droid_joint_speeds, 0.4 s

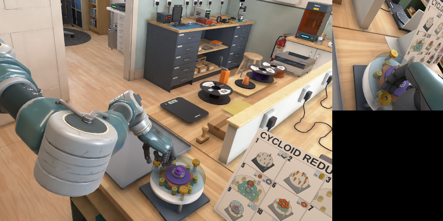R joints 88 90 -111 131 -143 76 -82, 397 -381 121, -1 1 -100, 70 -71 -1, 31, tips 15 24 124, 24 70 125, 6 70 126, -10 40 66, -22 39 59. Torso joints 773. Base. Camera -46 -775 659, 65 56 -51, 70 -70 12

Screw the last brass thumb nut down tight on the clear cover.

[-0.01, 0.28, 0.04, -0.06, 0.18, -0.73, -1.04, 0.67, 0.000, 0.000, 0.000, 0.000, 0.000, 0.000, 0.000, 0.000, 0.000, 0.000, 0.000, 0.000, 0.000, 0.000, 0.000, -0.007, 0.000, 0.000, 0.000]
